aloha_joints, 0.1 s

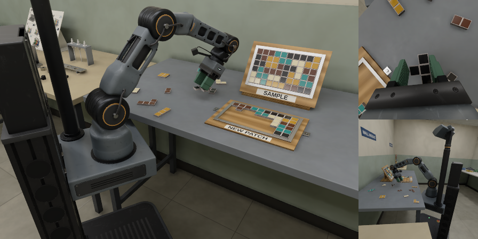R joints -10 34 82 7 99 11, 468 98 70, -57 3 -82, 3 100 1, 48. Torso joints 381. Base. Camera -66 -810 500, 37 79 -50, 90 -43 -1
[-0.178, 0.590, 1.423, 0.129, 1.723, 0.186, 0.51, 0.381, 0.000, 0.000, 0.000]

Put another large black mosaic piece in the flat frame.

[-0.103, 0.604, 1.404, -0.042, 1.741, -0.069, 0.40, 0.381, 0.000, 0.000, 0.000]
